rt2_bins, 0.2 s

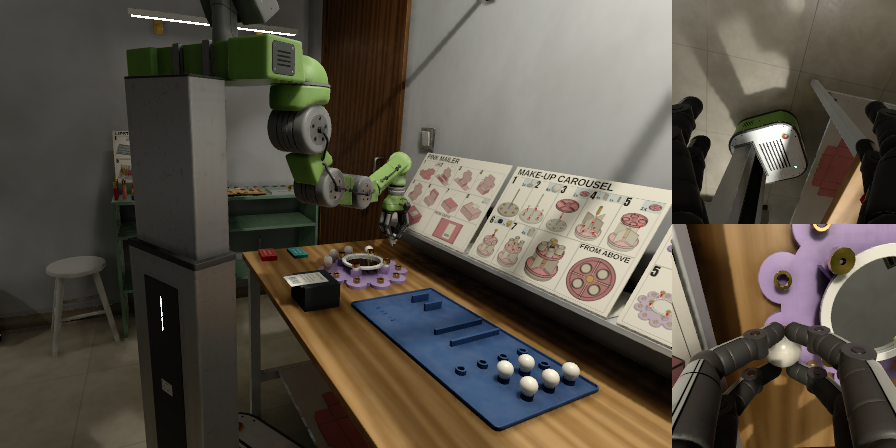R 637 -164 128, -1 -1 -100, -86 50 0, 0, tips 20 -6 145, 18 9 147, -18 9 146, -18 -10 148. L 270 564 151, 0 0 -100, 95 -31 0, 126, tips 18 74 147, 18 -74 147, -18 -74 147, -18 74 147. Base. Camera -663 -861 539, 78 57 -25, 60 -80 4

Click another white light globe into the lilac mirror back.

0 135 141 118 128 128 127 255 128 128 128 128 128 128 128 128 128 128 128 128 128 128 128 128 128 128 0 128 128 128 128 128 128 128 128 128 128 128 128 128 128 128
